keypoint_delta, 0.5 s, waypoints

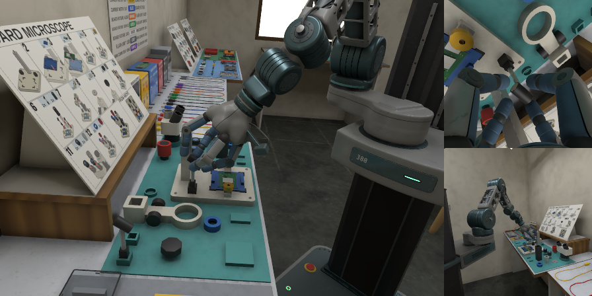R -35 329 619, -59 80 2, -80 -59 1, 40, tips 0 -29 157, 30 0 157, 0 30 157, -24 0 157. Base. Camera 1215, 3 43 90, 100 -7 0

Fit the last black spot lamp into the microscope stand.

R509488500496497500504502500t500501500i500500500m500500500r495500500 B500500500
